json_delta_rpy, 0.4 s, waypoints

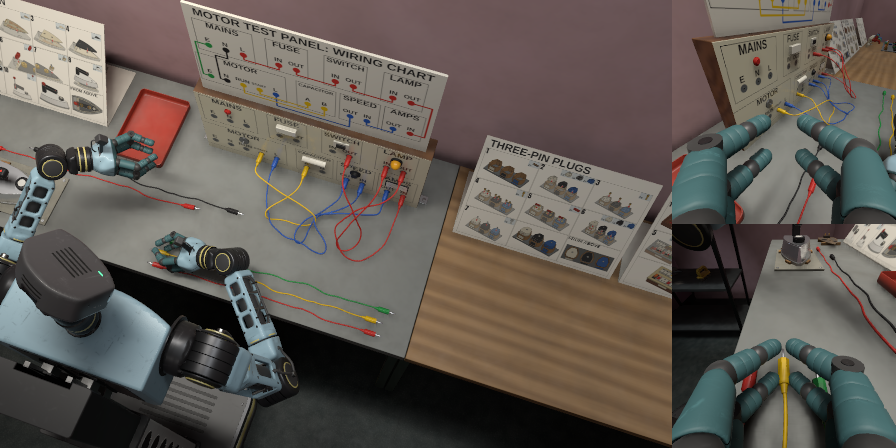R 335 56 29, -1 91 -42, 100 1 0, 3, tips 18 -10 131, 19 9 132, -19 12 132, -19 -12 132. L 502 126 209, 55 -78 -29, -82 -57 0, 23, tips 19 19 131, 19 -20 131, -19 -19 131, -19 19 131. Base. Camera -121 -527 1682, 37 10 -92, 32 -95 2

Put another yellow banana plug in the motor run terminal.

{"right": {"position": {"x": 53.9, "y": 20.2, "z": 100.6}, "rotation": {"roll": 1.9, "pitch": -12.3, "yaw": -21.5}, "thumb": {"thumb_x": 0.0, "thumb_y": -0.1, "thumb_z": 0.0}, "index": {"index_x": 0.0, "index_y": 0.1, "index_z": 0.0}, "middle": {"middle_x": 0.0, "middle_y": -10.3, "middle_z": -4.6}, "ring": {"ring_x": 0.0, "ring_y": 12.3, "ring_z": -5.4}}, "left": {"position": {"x": 0.1, "y": 0.2, "z": 0.1}, "thumb": {"thumb_x": 0.0, "thumb_y": 0.2, "thumb_z": 0.0}, "index": {"index_x": 0.0, "index_y": 0.4, "index_z": 0.1}, "middle": {"middle_x": 0.0, "middle_y": -0.2, "middle_z": -0.2}, "ring": {"ring_x": 0.0, "ring_y": 0.3, "ring_z": 0.1}}, "base": {"forward": 0.1, "left": 0.0, "turn_left": 0.0}}
